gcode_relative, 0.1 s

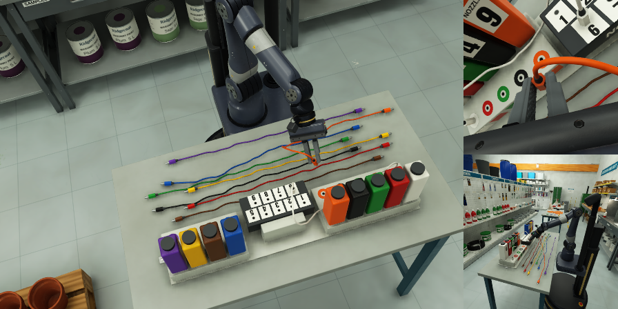R 484 113 157, 66 1 -75, -33 -89 -30, 15. Base. Camera 1222 -237 1443, -55 7 -83, 27 96 -10

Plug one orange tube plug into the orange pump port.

G91 G1 X6.9 Y2.4 Z-3.2 A-4.0 B-0.4 C4.2 S0.0
